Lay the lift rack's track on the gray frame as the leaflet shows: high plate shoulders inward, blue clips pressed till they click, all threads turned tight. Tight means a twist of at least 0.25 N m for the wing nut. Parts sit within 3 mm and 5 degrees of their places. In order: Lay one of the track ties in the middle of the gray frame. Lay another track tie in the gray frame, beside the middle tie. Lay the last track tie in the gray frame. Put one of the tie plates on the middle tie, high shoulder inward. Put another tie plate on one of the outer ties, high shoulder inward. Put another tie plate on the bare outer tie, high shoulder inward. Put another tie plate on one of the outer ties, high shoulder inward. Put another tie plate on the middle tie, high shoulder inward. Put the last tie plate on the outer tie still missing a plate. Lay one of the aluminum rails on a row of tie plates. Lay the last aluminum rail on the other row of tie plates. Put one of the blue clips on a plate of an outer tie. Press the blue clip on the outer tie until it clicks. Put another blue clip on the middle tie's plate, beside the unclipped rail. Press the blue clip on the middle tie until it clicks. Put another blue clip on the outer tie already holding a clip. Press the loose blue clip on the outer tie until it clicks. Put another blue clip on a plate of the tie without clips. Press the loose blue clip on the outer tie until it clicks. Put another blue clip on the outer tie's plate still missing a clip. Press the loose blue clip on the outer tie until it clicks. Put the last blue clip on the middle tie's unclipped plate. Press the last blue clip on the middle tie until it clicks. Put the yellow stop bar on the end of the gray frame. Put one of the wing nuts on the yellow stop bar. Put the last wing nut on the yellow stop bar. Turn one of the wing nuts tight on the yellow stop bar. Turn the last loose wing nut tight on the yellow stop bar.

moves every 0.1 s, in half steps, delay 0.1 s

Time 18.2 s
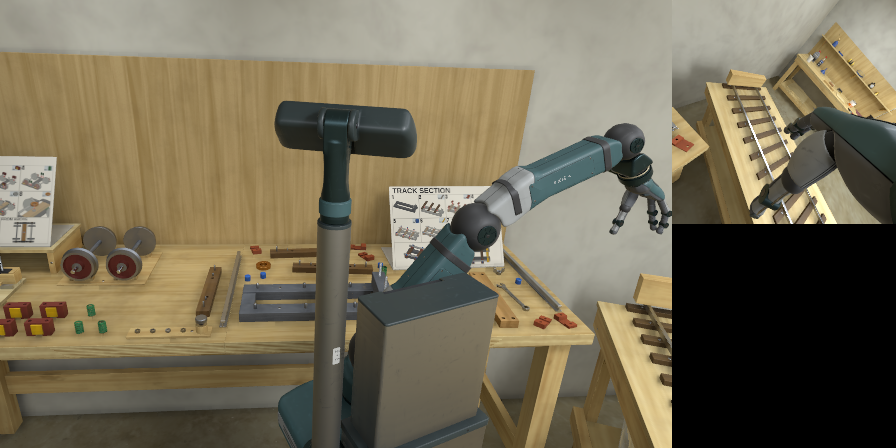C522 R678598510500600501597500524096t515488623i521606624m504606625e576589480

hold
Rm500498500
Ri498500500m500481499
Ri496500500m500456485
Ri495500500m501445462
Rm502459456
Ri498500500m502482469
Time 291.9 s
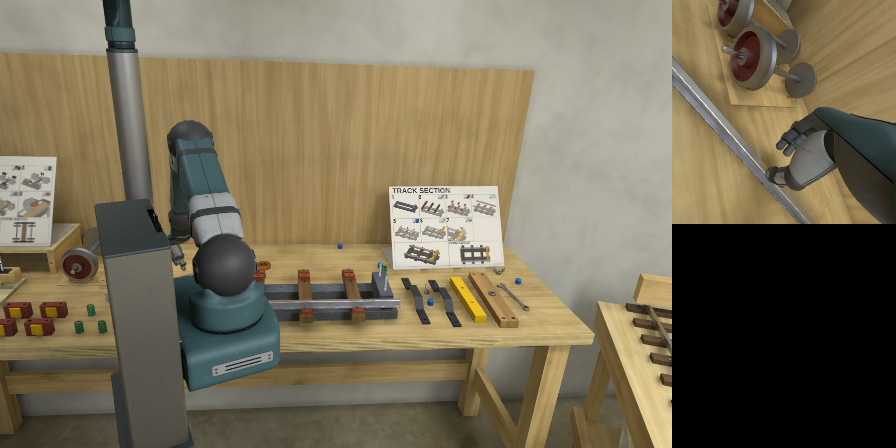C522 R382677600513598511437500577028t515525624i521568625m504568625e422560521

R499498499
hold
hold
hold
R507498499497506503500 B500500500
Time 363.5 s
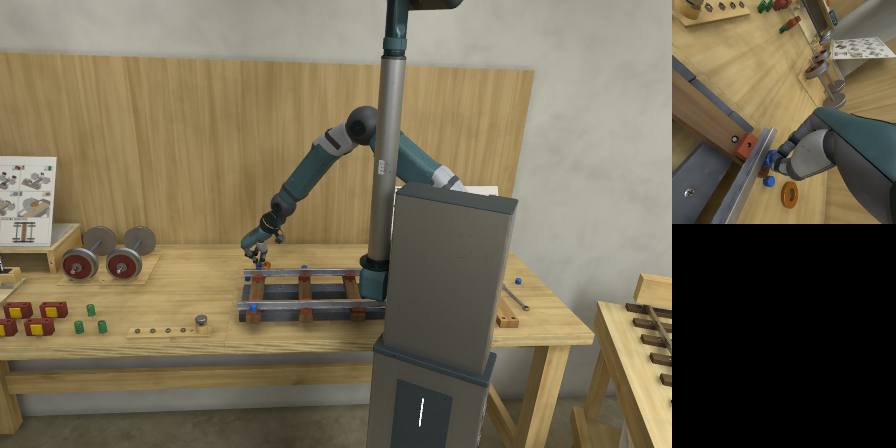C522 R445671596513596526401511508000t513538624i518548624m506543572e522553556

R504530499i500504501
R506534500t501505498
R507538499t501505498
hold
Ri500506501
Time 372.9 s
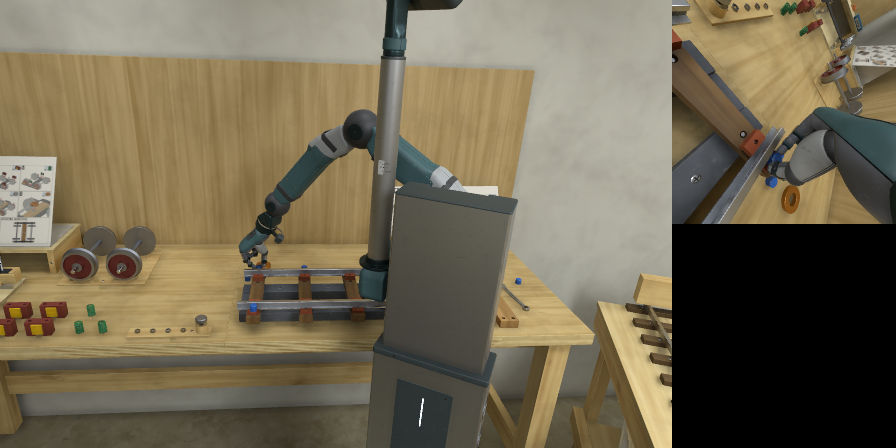C522 R445673595520594529402522497006t515532624i515562625m507545563e520555556

R501498501t500496500
R500492500i500503500
R500486500t500504500i500499501m499498512
R499486501
R499490501t500504500i500497500
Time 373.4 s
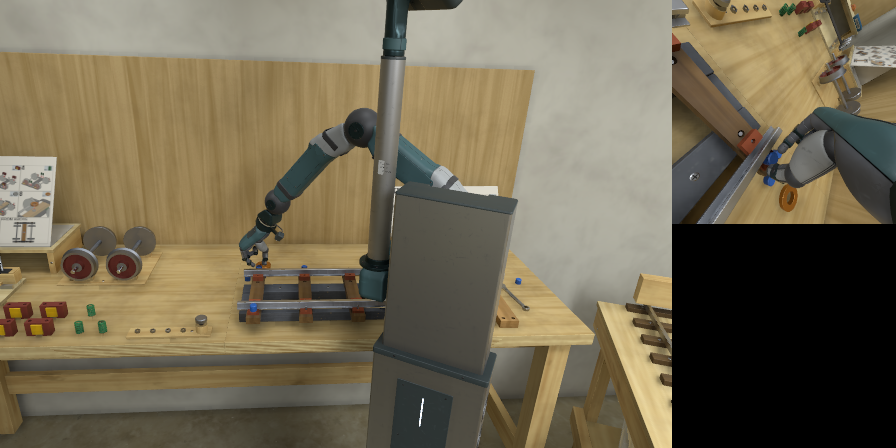C522 R446671595520594529402522497008t515531624i516564625m506543569e520554556

R499494501m500501503
Rt501506498i501494498m500501499
Rt500502500i500498500m500501500
Rt500505499i500495499m500500498
Rt499501501i499499501m500500501
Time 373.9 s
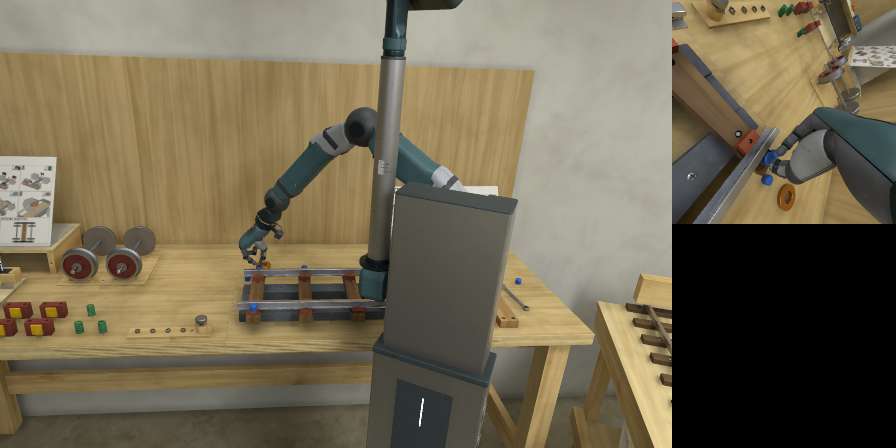C522 R445670596520594529402522497001t516536624i516560625m506544573e521554555

Rt500502501i500498501
Rt500502501i500498501
Rt500504500i501496500
Rt500505500i501494500
hold
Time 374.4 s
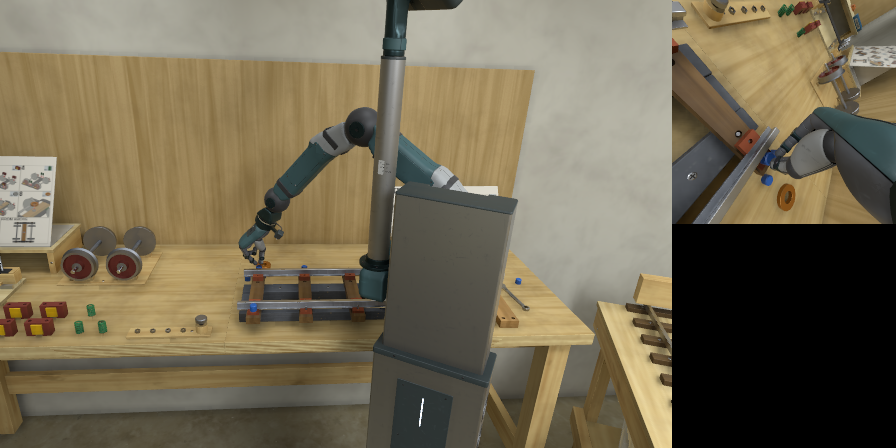C522 R445670596520594529402522497000t515540625i516556626m506544574e521554555

Rt500503499i500497499
R500502500t500509497i501492497m500500498
R500506500m500500497
R500508500t501505499i501495499m500500497
R501510501t501505499m500500497
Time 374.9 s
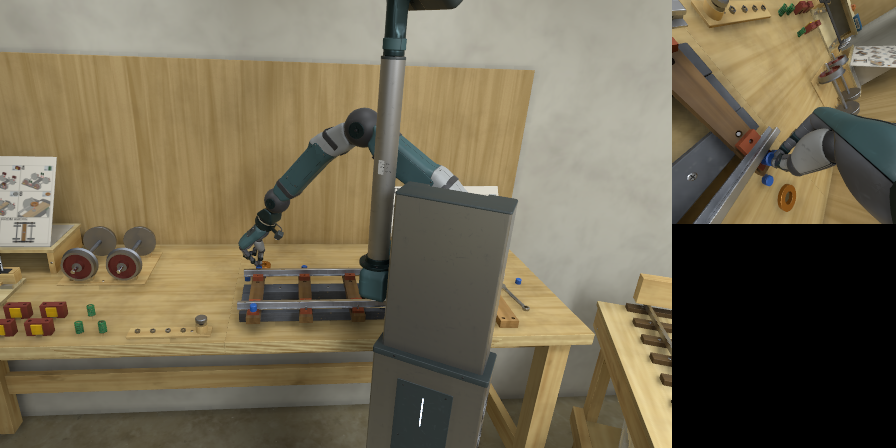C522 R445671596520594529402522497000t515543624i516553626m506544572e521554556

R503514500m500500497
R503518500t501505498i501496498m500500497
R504524499
R506528500t501505498
R506530500t502510497i501493498
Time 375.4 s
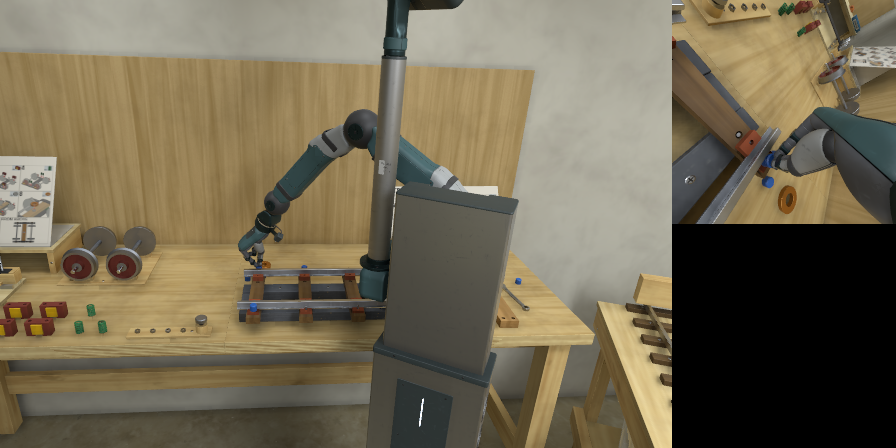C522 R445672596519594530402521498000t514541625i517552625m506544568e520555556

Rt503513495i502489496m500500499
Rt503514495i502488496m500500497
R507514496t503516495i502488495
R508504497i502488495m500500497
R508496497m500501498
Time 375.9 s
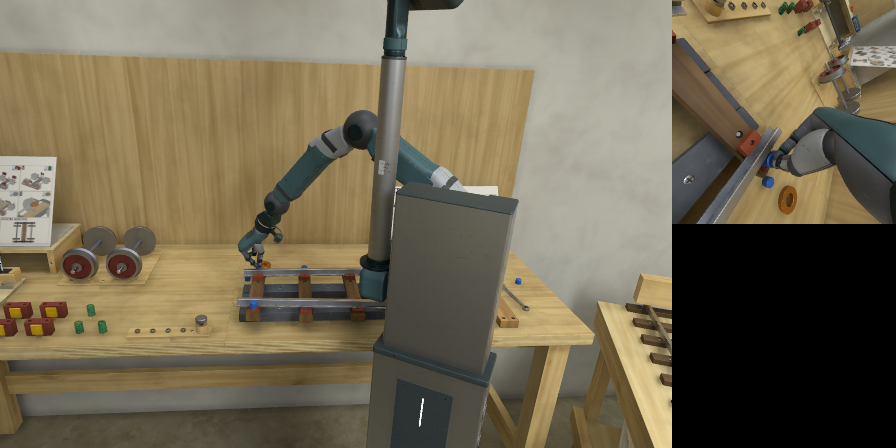C522 R444672596519594529402521497000t513543624i517552625m506544565e520556556

R507488499m500501498
R504478501t503513495
R503472500t503511496
R500470500t503513495
R500474500t503513495
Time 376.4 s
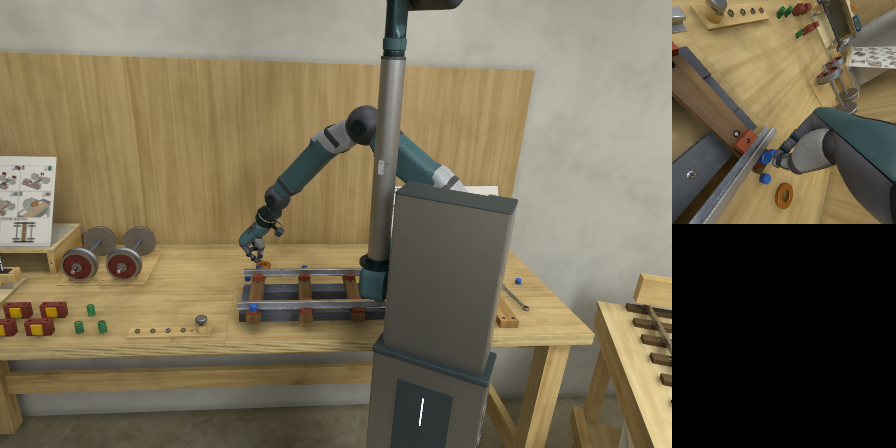C522 R445667596520594529402522497000t514544624i516553626m506545563e522553555

R500482500
Rt503512495
Rt502505498i501494498m500501498
Rt502502499i501497499m501500500
R504500501t501502498m500500502
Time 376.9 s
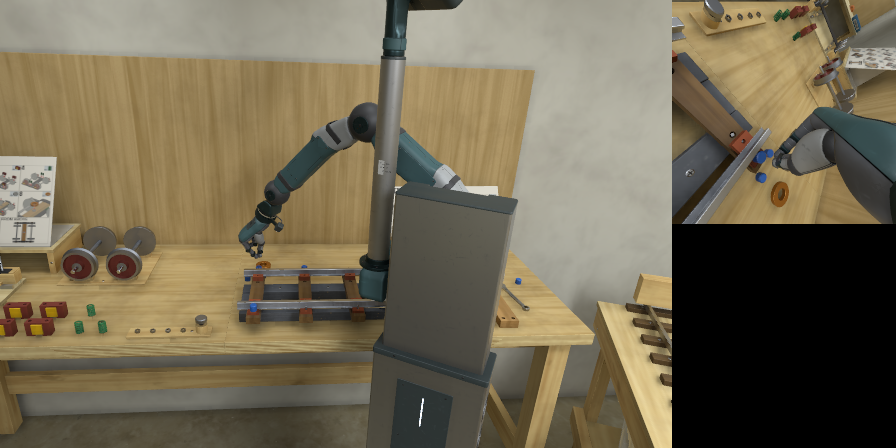C522 R445664596520594529402522497000t514543624i516553626m506546562e523551554

R518500507499506501500t501497499i500502500m500499504
R535500513496514504500t501487500i499511501m500500506
R554500520496522507500t501481500i499517500m500497506
R564500524494526508500i499515500m500499507
R572502524493530510500t500491500i499509500
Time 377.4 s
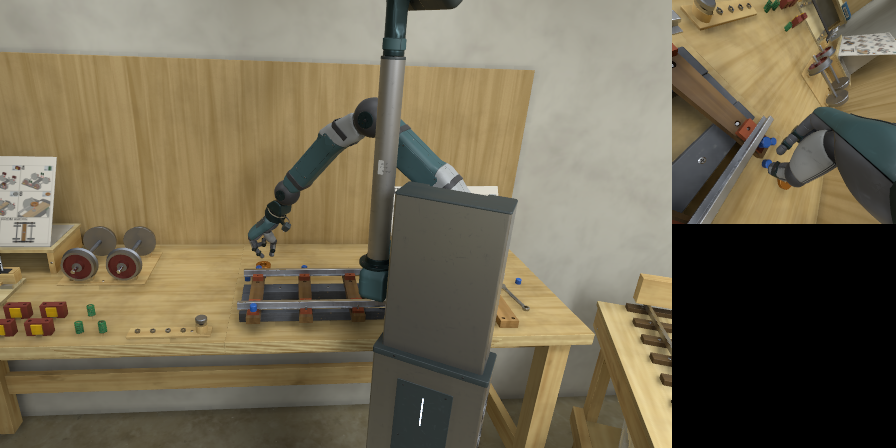C522 R454664599520595524402518508011t515528624i516565626m507543570e526548555

R573504523493530510500m500500502
R575504522493530510500m500500502
R576504520493530510500
R571502517494528508500t500501500
R562504514494524508500
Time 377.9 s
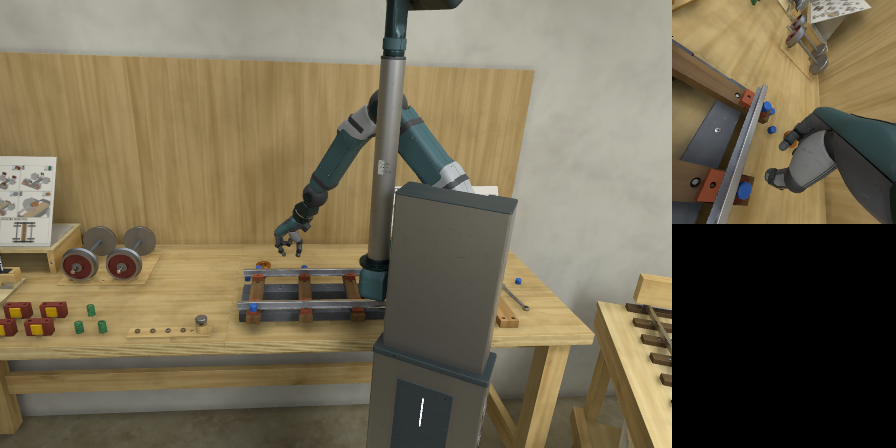C522 R472665603516598514407511534019t515523624i515571626m507543574e535541558

R549506510496520507500
R535506507497514506500
R521504504500508503500
hold
hold
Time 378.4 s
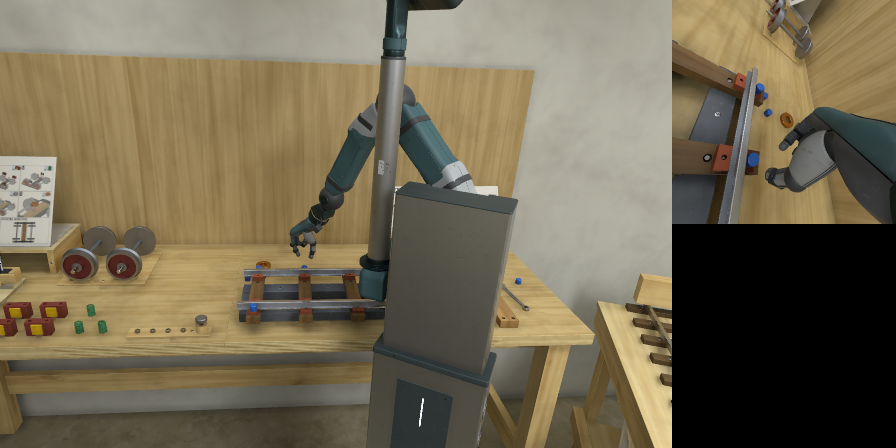C522 R482667605512599509412507547019t515524624i515571626m507543574e540538559

hold
B499500498
B497500490
B494500479
R501498501 B490500467
B487501456
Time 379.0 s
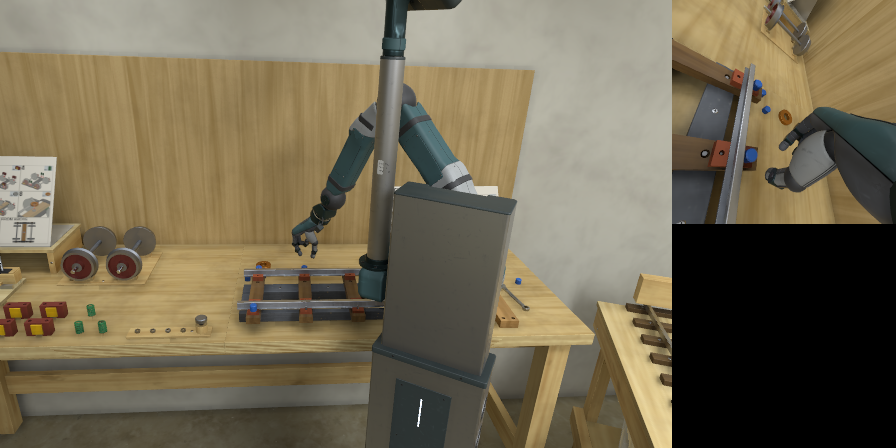C522 R484667607513599509413507549019t515524624i515571626m507543574e541538559

B484501447
B481501439
R501500501 B479501432
B477502426
B476502422
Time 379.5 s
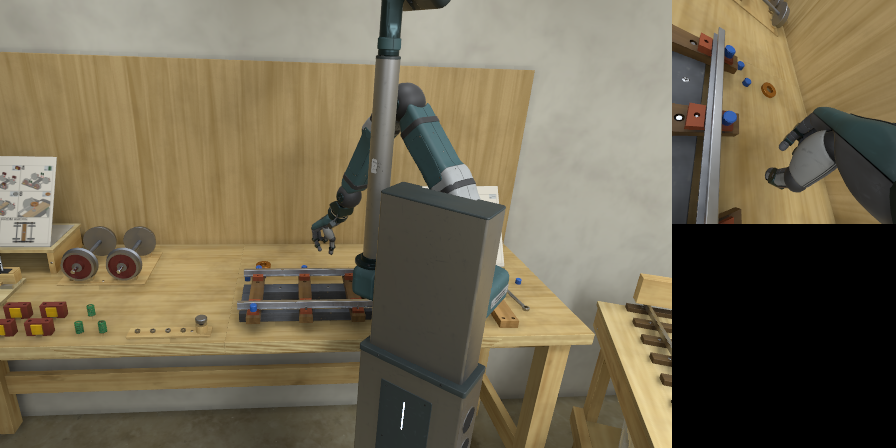C522 R500666616515599506424507565019t515524624i515571626m507543574e547538558

B476502420
B476502419
B475502419
B475502422
B477502426
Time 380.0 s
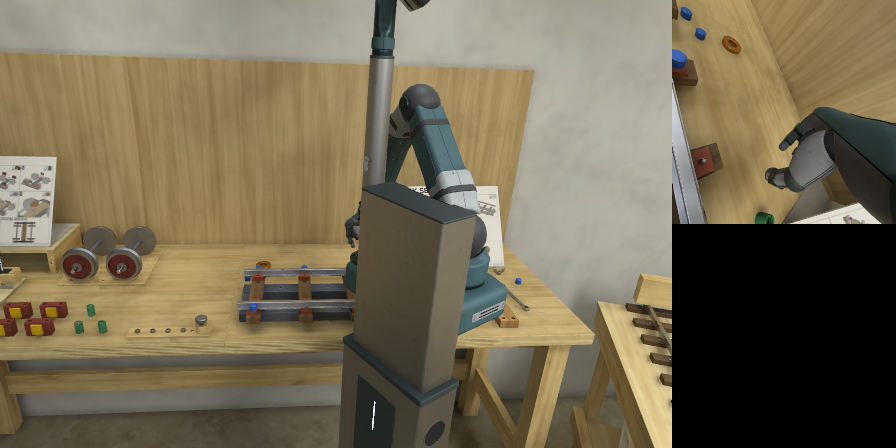C522 R528666623516599502447507584019t515524624i515571626m507543574e555538554

B479502431
B481501438
B483501446
R499500499 B486501455
B489501464
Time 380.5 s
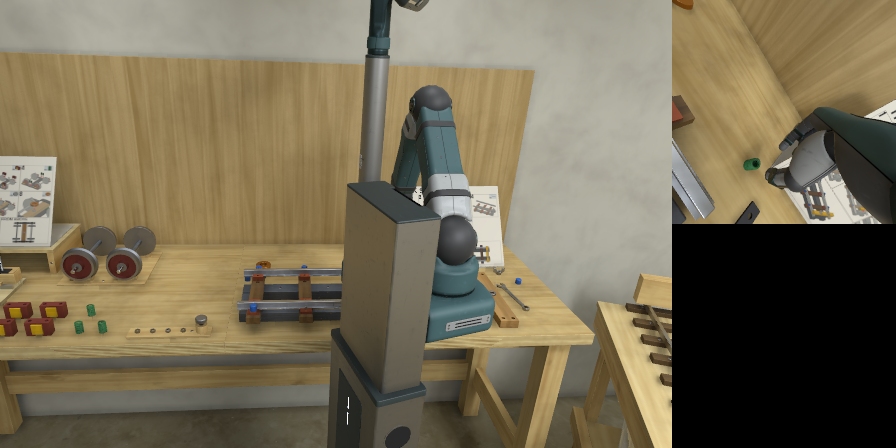C522 R550666622516599498469507595019t515524624i515571626m507543574e560538549

B493501475
R500500500 B496501486
R497500500 B499501490
B500501480
R503500500 B501501462
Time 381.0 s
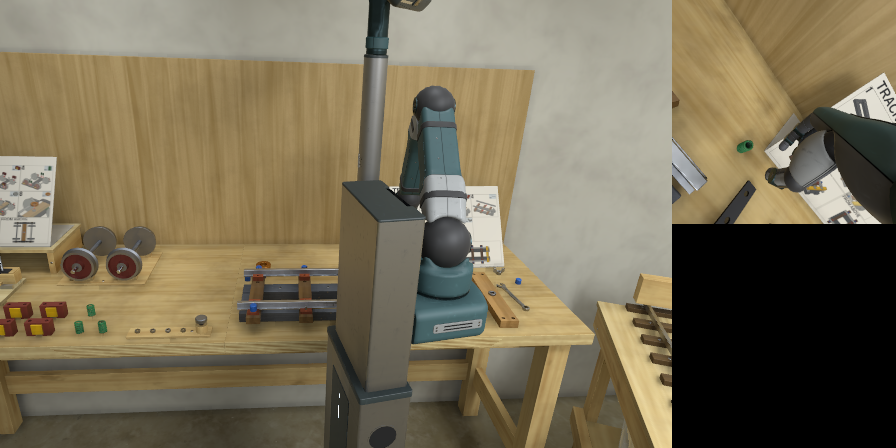C522 R558666621515599497477507597019t515524624i515571626m507543574e562538547

B500501449
B500501448
B500501458
B500501477
hold
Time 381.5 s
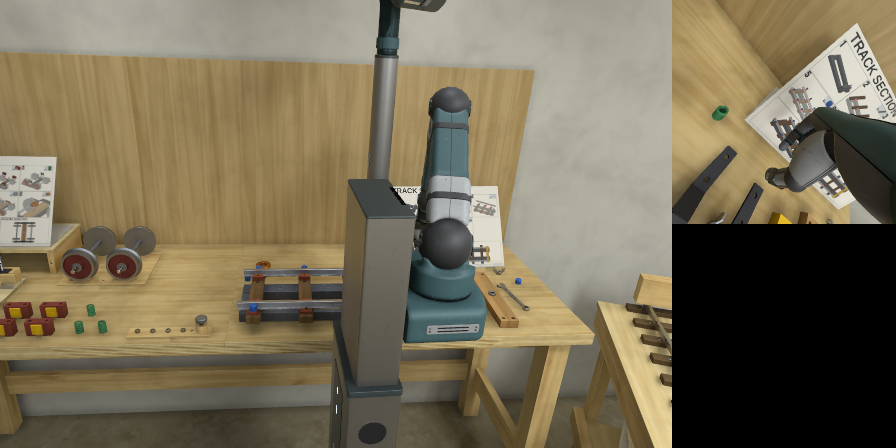C522 R579666618515599494492507599019t515524624i515571626m507543574e571538545

R497500500
hold
hold
hold
hold
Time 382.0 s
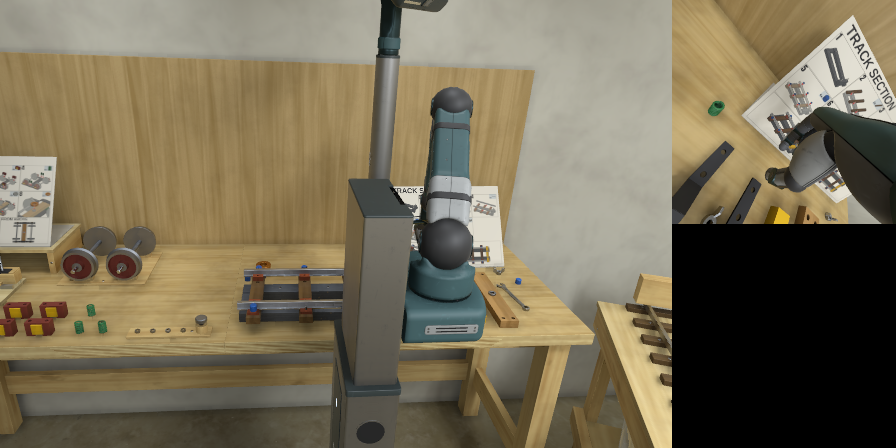C522 R580667618515599494493507600019t515524624i515571626m507543574e571538544

R514502503503508503500 B500500500
R531504506506516506500
R547506507506524509500
R555506507506528511500
R561508504508532511500
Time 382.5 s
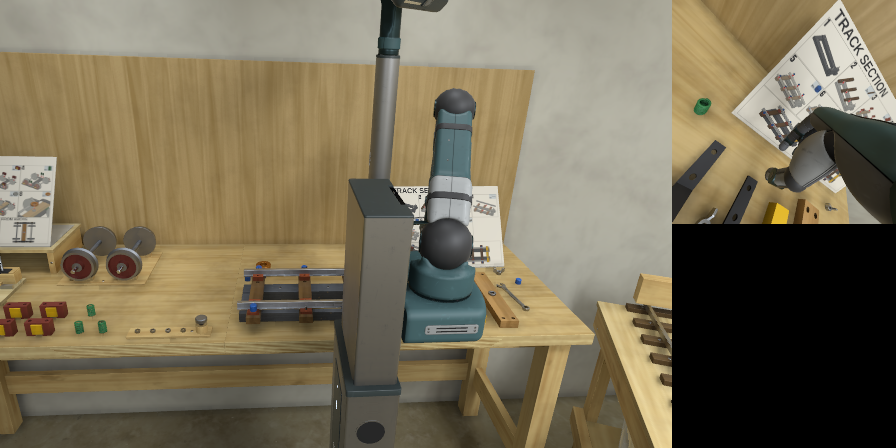C522 R585667619510599496503504600019t515524624i515571626m507543574e574539545

R564508504508532511500
R565508503508532511500
R566506502510532510500
R568508497511532511500
R568508497511532511500
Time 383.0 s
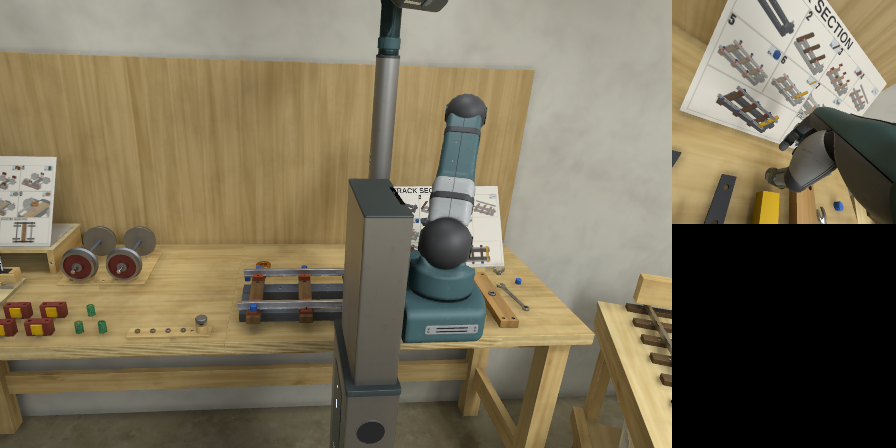C522 R601669621499600502532499595019t515524624i515571626m507543574e582542546

R566508496511532511500
R568508495511532511500
R569510490511532511500
R569508490511532511500
R569508488511532511500
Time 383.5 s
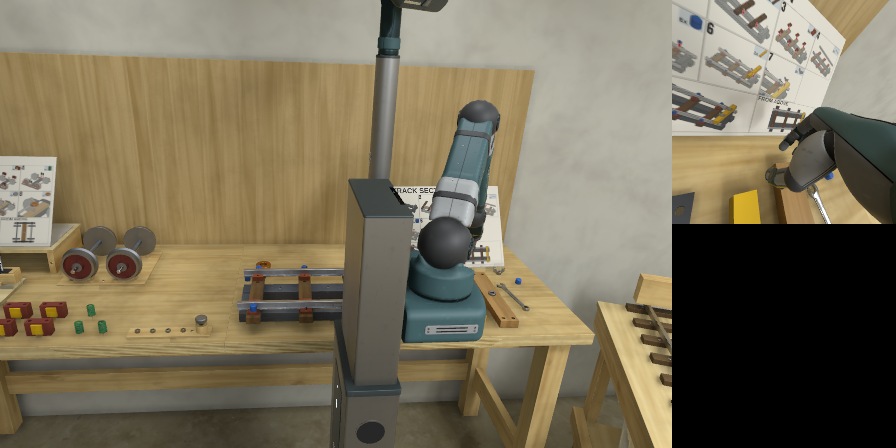C522 R617672620490599514558495581019t515524624i515571626m507543574e590546547

R569508488513530510500
R569508485513530510500
R569510482513532510500
R571510480514532511500
R571510478516532510500
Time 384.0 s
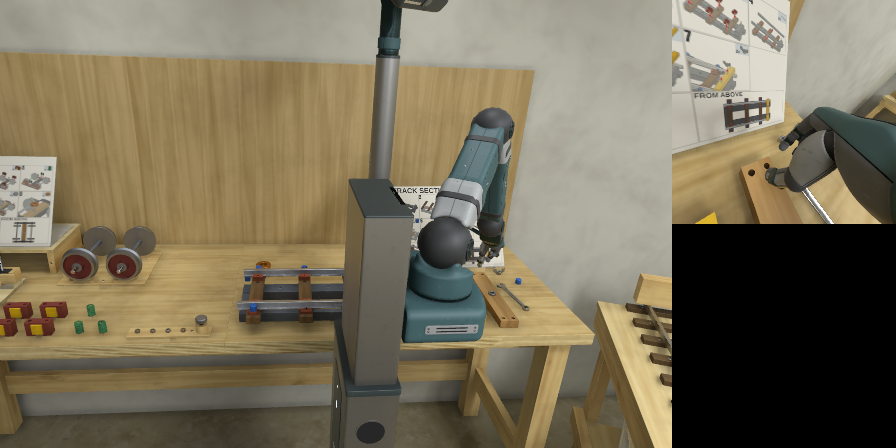C522 R635674618486595528579494561019t515524624i515571626m507543574e599550546

R569510476516530510500
R569510473516530510500
R571510472516530510500
R569508471516530510500
R564508471514528509500
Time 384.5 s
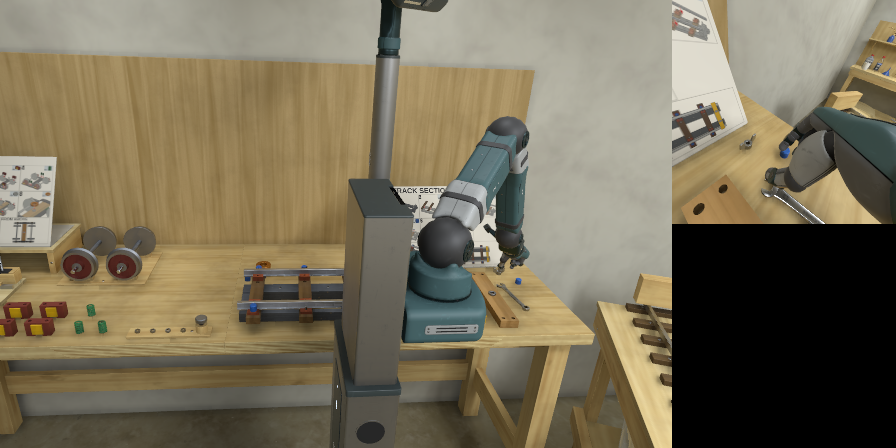C522 R653676613487589545593496535019t515524624i515571626m507543574e608555544

R560510472513524507500
R545512478511520506500
R531514483508514503500
R516510490
hold
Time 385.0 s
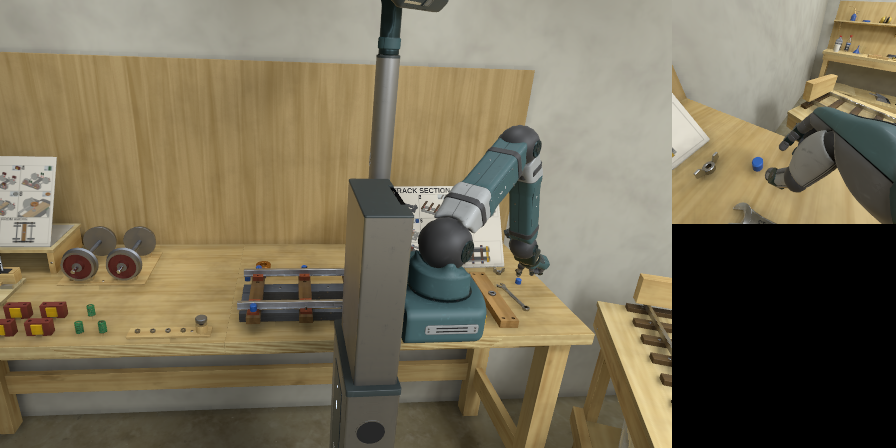C522 R666679607491582556599500516019t515524624i515571626m507543574e615559542

R501500499500500500500
hold
R501500501
R499506510500498500500
R497512520500496500500
R497514525500496500500
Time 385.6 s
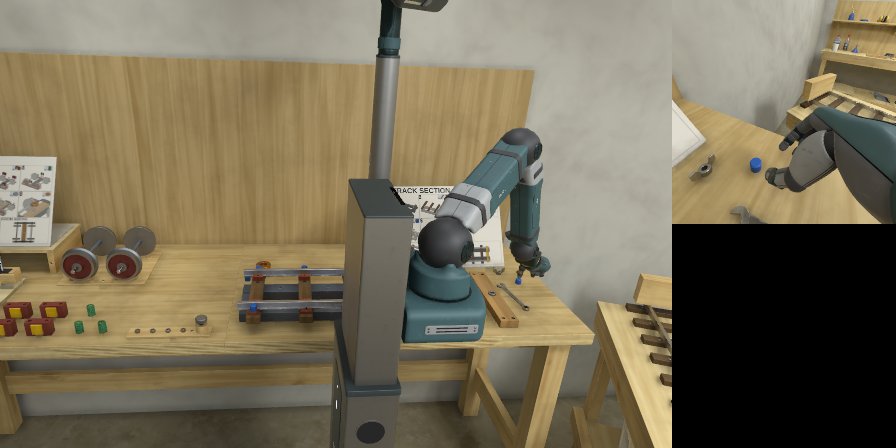C522 R666680608491582557599500516019t515524624i515571626m507543574e615560542

R497514525500496500500
R497514525500496500500
R497514525500496500500
R497516523
R497516520500498500500
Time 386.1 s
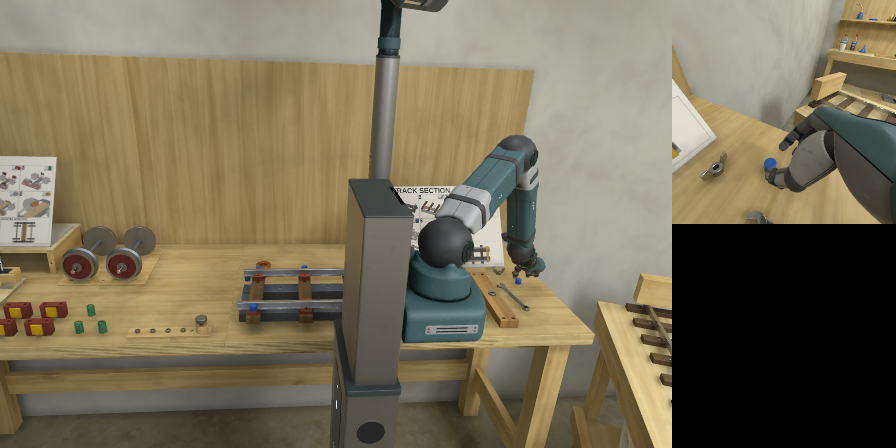C522 R666684615489582556598500519019t515524624i515571626m507543574e615565546

R497522511500498500500
R499524504
R500518500
hold
hold
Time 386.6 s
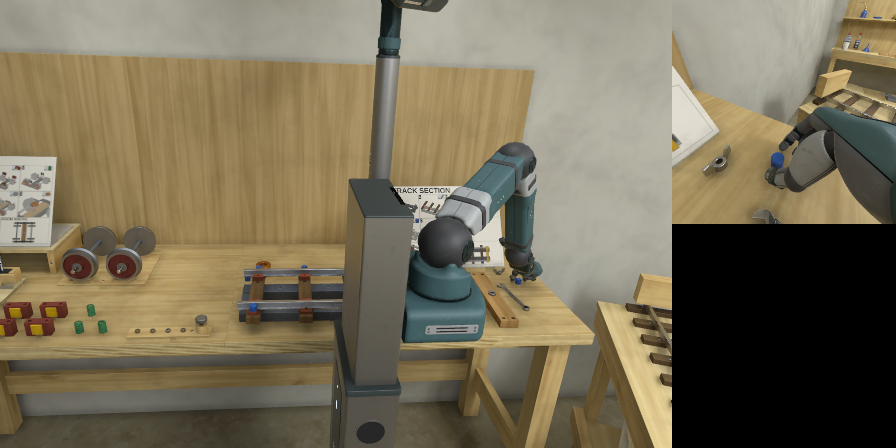C522 R665689617489582556598500520019t515524624i515571626m507543574e616570548

Rt500504501i500493500
hold
Rt500504500i500493499
Rt500506500i500493500
Ri501494500
Rt500505500i501495500
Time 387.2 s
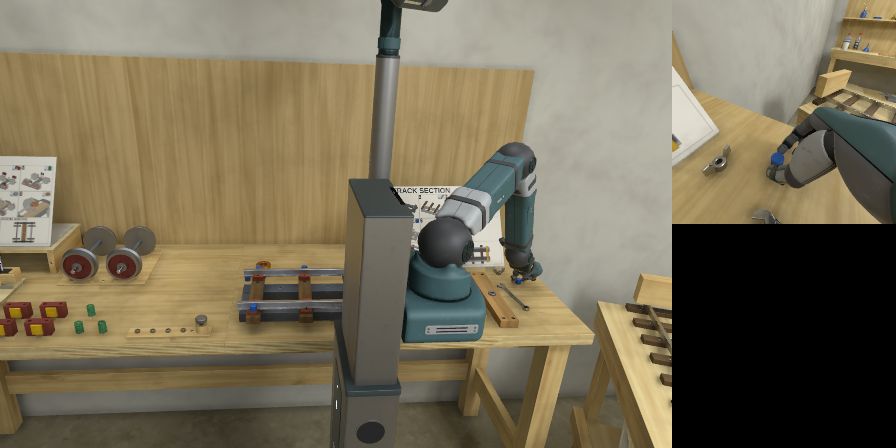C522 R665689617489582556598500520010t515529625i515563626m507543574e616570548

Rt500503499i501496499
Rt501507498i501492497m500500498
Rt501511496i502487495m500500497
Rt501513496m500500497
Ri502488496m500500497
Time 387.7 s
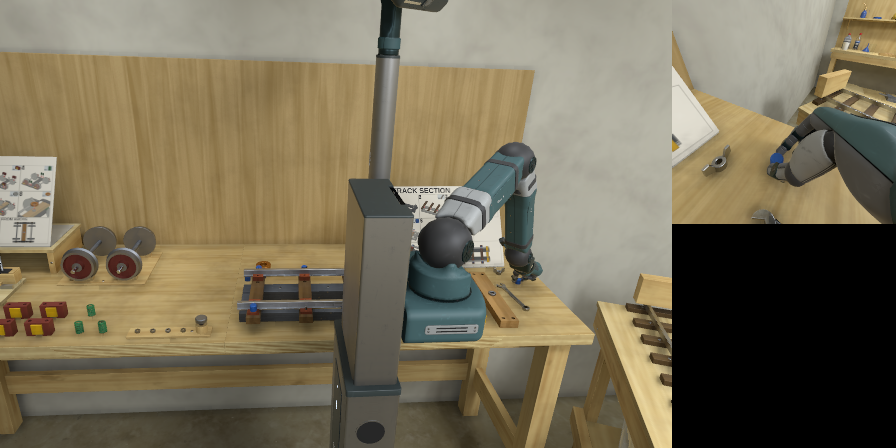C522 R665689617489582556598500520006t515530625i516560626m507543573e616570548

Ri501488496m500500497
R500496500m500500497
R500484500m500500497
R501468499
R504448499m500500497
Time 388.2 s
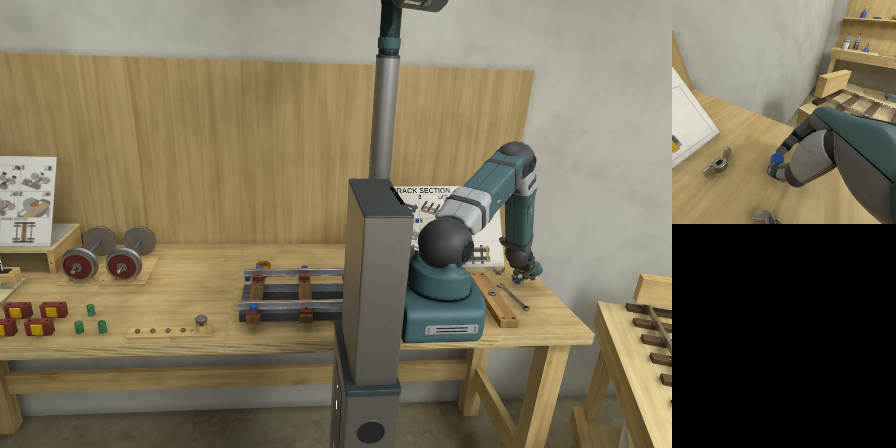C522 R665688617489582556598500520006t515530624i516559625m507544568e616569548

R506432500
R508418500m500500497
R510412499500502500500
R510424499
R506444500m500501498
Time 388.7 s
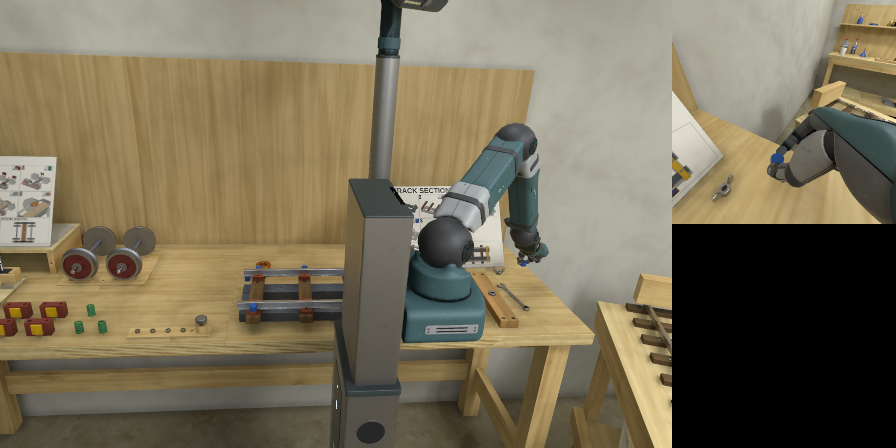C522 R667670617489582556598499519006t515530624i516559625m507544564e612556542

R503470500
hold
hold
hold
B498500500
B494500500
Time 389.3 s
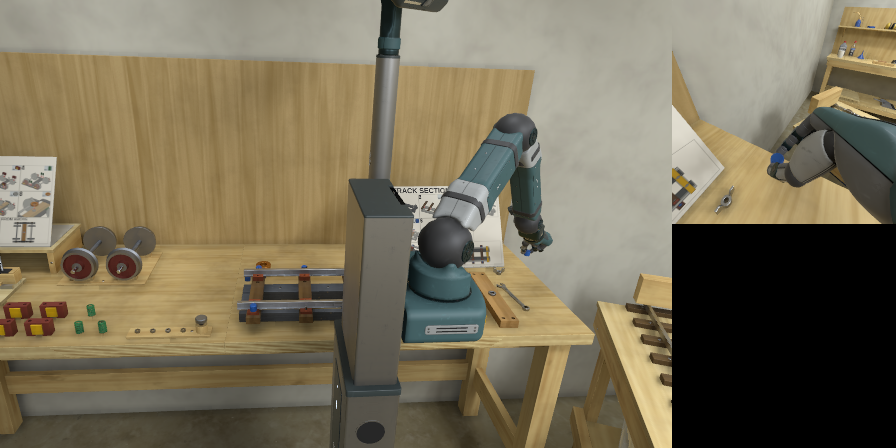C522 R668662617490582556598500519006t515530624i516559625m507545563e610551539

B487500500
B479500501
B472500501
B465500501
B459500501
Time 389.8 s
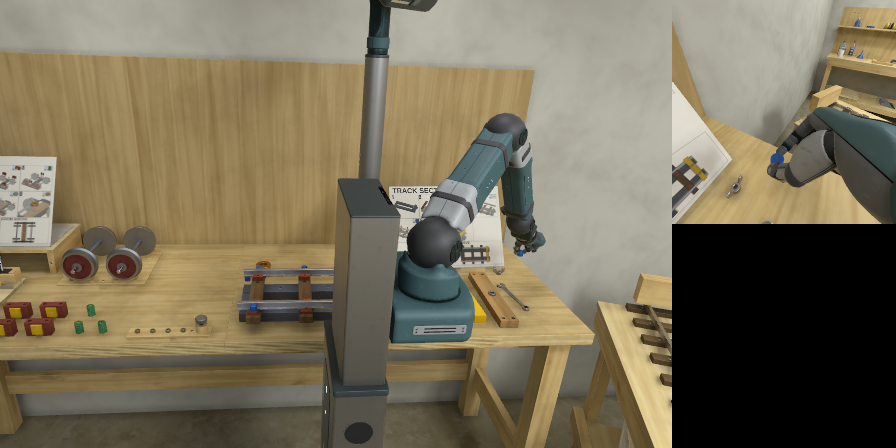C522 R660662616490582556598500519006t515530624i516559625m507545563e602551538

B453500502
B447500501
B442500501
B438500501
B434500501
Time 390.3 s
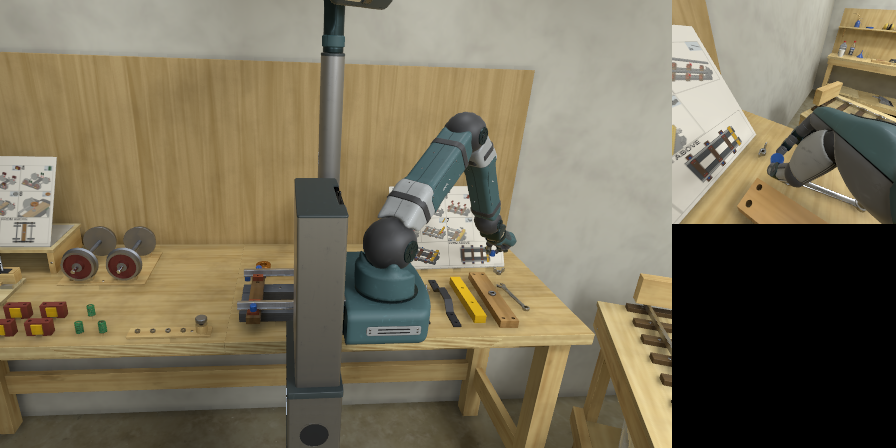C522 R635662614490582556598500519006t515530624i516559625m507545563e576551536

B430500500
B428500500
B427500500
B426500500
B425500500
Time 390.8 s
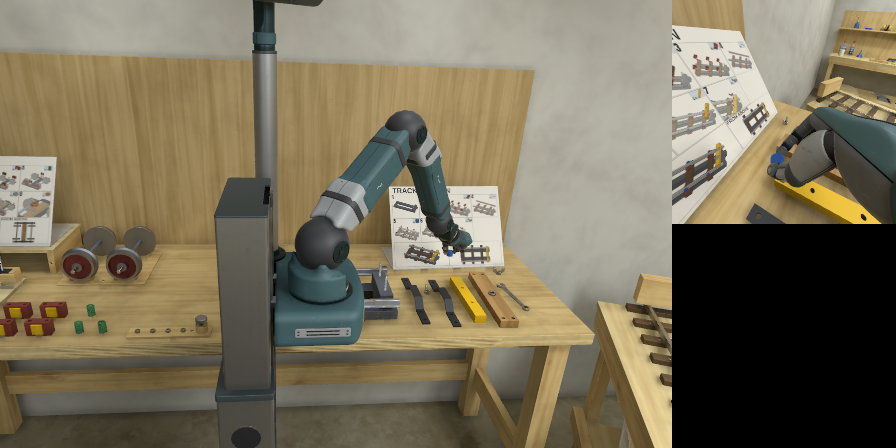C522 R598662610490582556598500519006t515530624i516559625m507545563e540551533

B425500500
B427500500
B429500500
B431500500
B434500500
